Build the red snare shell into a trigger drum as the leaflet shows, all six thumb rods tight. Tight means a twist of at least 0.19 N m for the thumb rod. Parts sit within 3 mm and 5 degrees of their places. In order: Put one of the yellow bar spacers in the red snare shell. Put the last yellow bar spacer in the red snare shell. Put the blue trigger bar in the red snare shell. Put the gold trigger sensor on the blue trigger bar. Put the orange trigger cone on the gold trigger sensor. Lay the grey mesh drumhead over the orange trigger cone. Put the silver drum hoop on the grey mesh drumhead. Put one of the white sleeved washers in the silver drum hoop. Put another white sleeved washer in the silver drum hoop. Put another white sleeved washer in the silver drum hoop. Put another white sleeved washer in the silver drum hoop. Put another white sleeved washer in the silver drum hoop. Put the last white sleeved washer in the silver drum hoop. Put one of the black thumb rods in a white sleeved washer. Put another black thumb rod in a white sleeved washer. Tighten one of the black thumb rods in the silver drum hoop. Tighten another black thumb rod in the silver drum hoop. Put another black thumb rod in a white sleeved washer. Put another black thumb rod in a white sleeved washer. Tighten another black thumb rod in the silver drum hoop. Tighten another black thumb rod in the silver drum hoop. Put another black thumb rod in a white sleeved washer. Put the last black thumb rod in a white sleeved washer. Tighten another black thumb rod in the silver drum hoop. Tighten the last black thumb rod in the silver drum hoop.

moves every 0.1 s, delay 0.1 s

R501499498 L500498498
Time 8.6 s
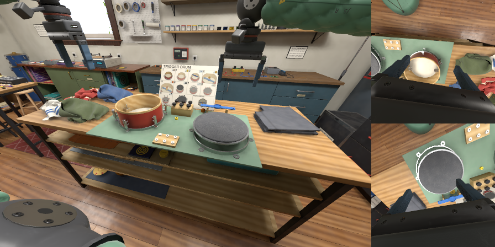C534 R546536366500600500409500541110e645501290 L405523373500600500409500541110e327495277 E523534

B500502500
B501508502
L500499499 B501516503
B502524505
B502531506
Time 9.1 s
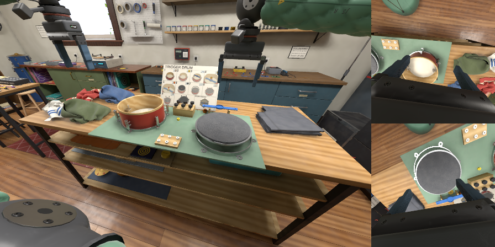C534 R546536366500600500409500541110e645501290 L404523374500600500409500541110e327495277 E523534

B502538508
B503544509
B503548509
B503551510
B503552511
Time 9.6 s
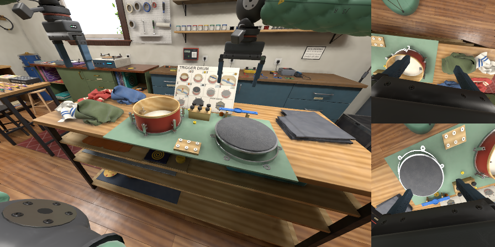C534 R546536366500600500409500541110e647501289 L405523374500600500409500541110e329496277 E523534

R501498498 B504554511
B504553510
B503552511
B503548510
B503543509
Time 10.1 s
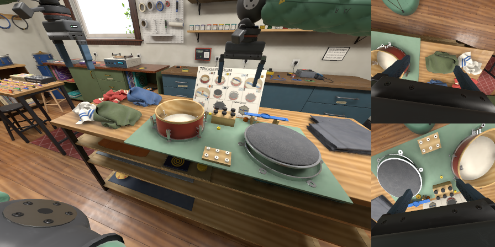C534 R546536366500600500409500541110e648501288 L405524373500600500409500541110e330495276 E523534

B502539508
B502532507
B502525505
B501516503
B500508501
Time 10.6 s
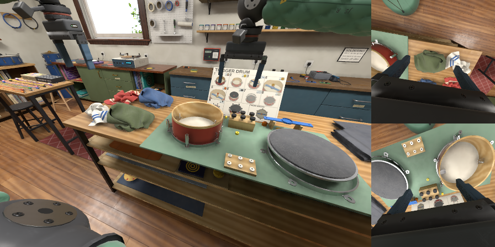C534 R547536366500600500409500541110e648501289 L406523373500600500409500541110e329495277 E523534

hold
hold
hold
hold
hold
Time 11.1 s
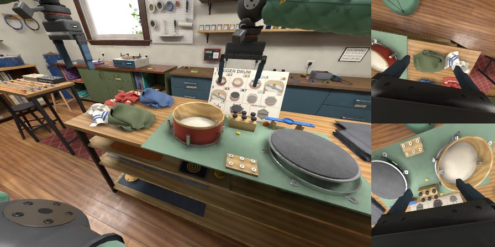C534 R546536366500600500409500541110e645501290 L405523373500600500409500541110e327495278 E523534

hold
hold
L501498498
E488499
R500499499 E463497
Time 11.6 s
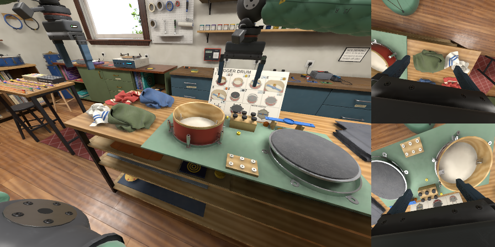C534 R546536366500600500409500541110e645501290 L405523373500600500409500541110e327495277 E523534

E434495
E417494
E423494
E448496
hold
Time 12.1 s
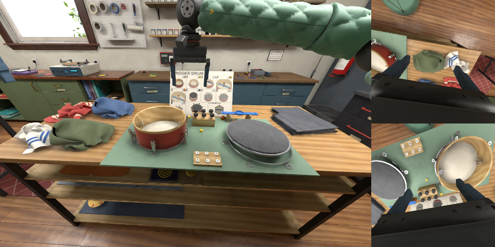C533 R499537374500600500400500509110e617502335 L363524335500600500400500509110e321496219 E504532

hold
hold
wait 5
L500499498
L499500498
L498501498500500499500
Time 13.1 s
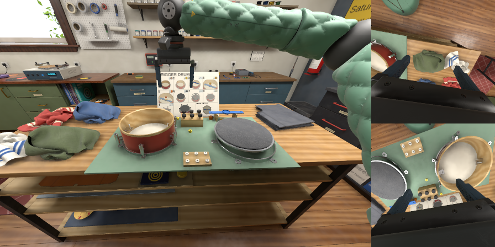C532 R490537374500600500400500503110e611502341 L357524327500600500400500503110e321496208 E501532

L497502497501501499500
L496503497501501499500
L495504497500501498500
L494504497500501498500
L493505496501501498500e492515503
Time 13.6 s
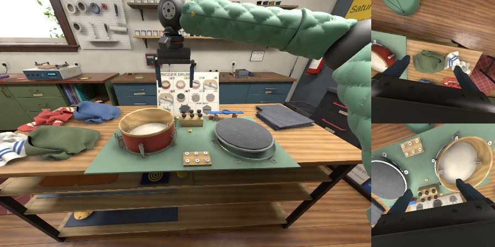C532 R490537374500600500400500503110e611502341 L354526326503600500400503504110e320500207 E501532

L493507496501502498500e491518503
L492508497501502498500e491519504
L492509498501502498500e492518504
L493510498501502498500e491520504
L494511498501503497500e490522505
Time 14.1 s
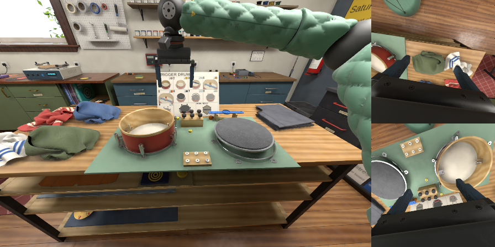C532 R490537374500600500400500503110e611502341 L350531325507600502400507507110e316508206 E501532

L493512499501503497500e490523506
L493513500501504497500e490524507
L494514500501504497500e490525509
L496514501501504497500e490526510
L497514503501505497500e490526512
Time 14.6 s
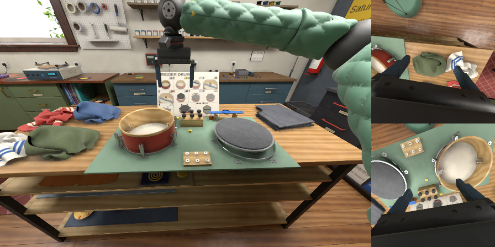C532 R490537374500600500400500503110e611502341 L346538326513599503402512513110e312520206 E501532

L498515504501505497500e490528514
L499515505501506498500e490529515
L500515506501506498500e491528517
L502515508501506498500e492525518
L504515509501507498500e492526520
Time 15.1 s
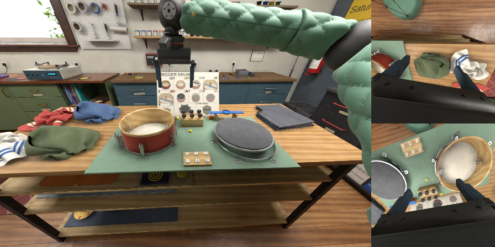C532 R490537374500600500400500503110e611502341 L344547329518598503404517523110e308533210 E501532

L506514510501508498500e493525523
L507513511501508498500e494522523
L508513512501508498500e494524524
L509511513501508499500e495520526
L511510514501508499500e496518527
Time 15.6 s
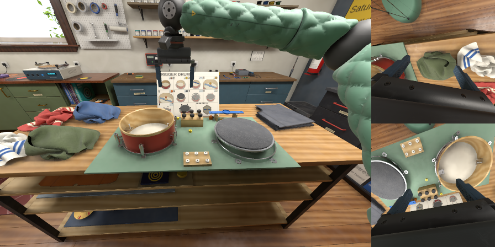C532 R490537374500600500400500503110e611502341 L347555335523597502409520537110e305545219 E501532

L512509515502509500500e496518527
L513508516502509500500e497516527
L515506516502509500500e498512529
L515506515501509501500e498511530
L515503515501510501500e499509530
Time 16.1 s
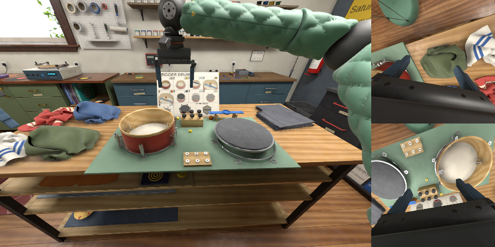C532 R490537374500600500400500503110e611502341 L353561343524597500416520551110e304552231 E501532

L516501516501510501500
L516501515502509502500
L516499515502508502500
L516498514501508502500
Re495502503 L516498513501509503500e503499528
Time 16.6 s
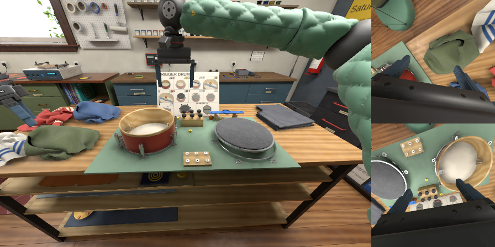C533 R490537374500600500400500503110e611502341 L361562351521598499425516565110e304555244 E501532

L516497512502508503500e504496525
L517495513502509504500e504494526
L518494514502509504500e505492528
L515494512501508504500e504492523
L513494509501507504500e504493521
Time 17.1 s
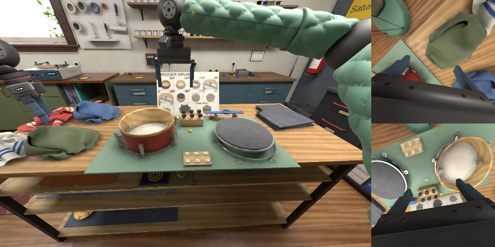C533 R490537373500600500400500503110e611502341 L369561358515599498435511575110e306553255 E501532

L513494508501506504500e505491521
L512493508501506503500e504492518
L511492507501506503500e504490516
L510493506501505504500e504490515
L509493506501504504500e504492515
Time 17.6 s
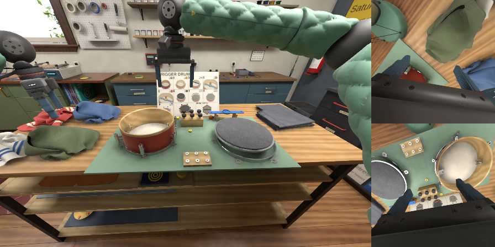C533 R490537373500600500400500503110e611502341 L374559363509600498444506583110e307549264 E501532

L508494505501504503500e504492513
L507494504501504503500e504492512
L506494503501503502500e504493511
L506494503500503502500e504494512
L505495502500502502500e503494509
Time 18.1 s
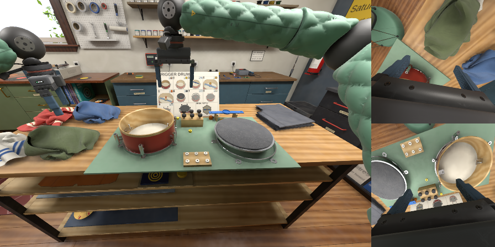C533 R490537373500600500400500503110e611502341 L378557366503600500450502586110e309544269 E501532

L505495501501502502500e503495508
L504496500e502496505
L503497500500501501500
hold
hold
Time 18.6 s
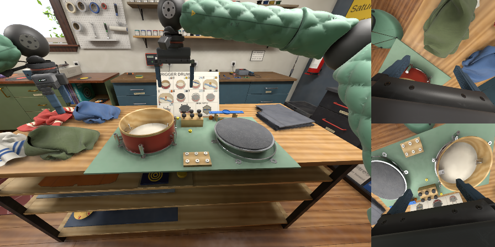C533 R490537373500600500400500503110e611502341 L380555367500600500452500588110e310542271 E501532

L501498499
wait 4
L501497498
L502496498
hold
hold
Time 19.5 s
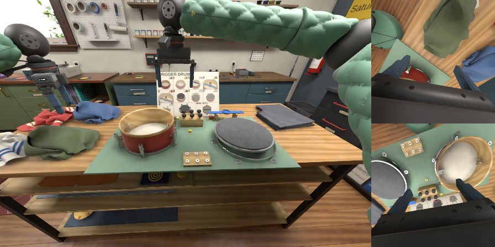C533 R490537373500600500400500503110e611502341 L380555367500600500452500588110e310542271 E501532

hold
R504506502500502500460
R507516505500505500460
R512528510500509500460
R515537514500511500460 L501498499
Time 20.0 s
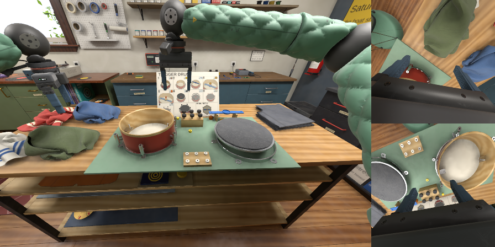C533 R492541375500600500400500508072e612503341 L380555367500600500452500588110e310542271 E501532

R517544517500513500464e510522505
R518545518501514500500e510521504
R518546518501514500500e510524505 L501498498
R518547517500514500500e509526506
R517547517500513501500e508525505
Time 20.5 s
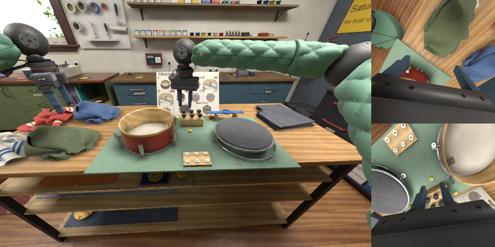C533 R500565384500600500405500531034e619513342 L380555367500600500452500588110e310542271 E501532

R516549516501512500500
R512548511501509500500
R509546507500506500500
R505537503500503500500
R502529500e497515506
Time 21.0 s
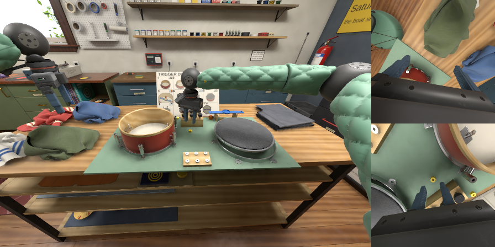C533 R507590391500600500412500547034e624526343 L380554367500600500452500588110e310542271 E501532

R500517499
R500509499
R501504499
R501502499
hold
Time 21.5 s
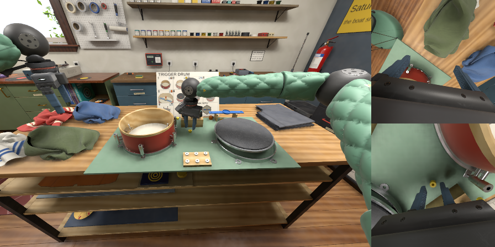C533 R507598391500600500412500547034e624530345 L380555367500600500452500588110e310542270 E501532

hold
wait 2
R501498499
R501497498
hold
hold
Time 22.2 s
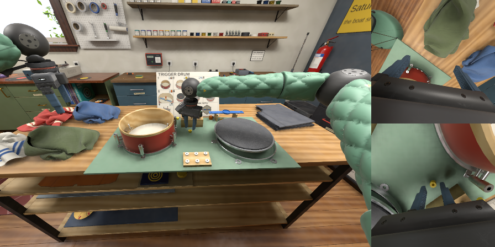C533 R507598391500600500412500547034e624530345 L380555367500600500452500588110e310542270 E501532

hold
R501505499
R501511498
R502513498
R501510499
R501505499
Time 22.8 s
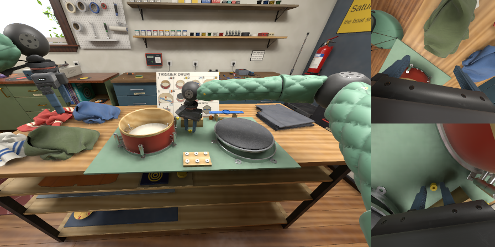C533 R507602391500600500412500547034e624532345 L380555367500600500452500588110e310542270 E501532

hold
hold
R501499499500500500466
hold
hold
hold
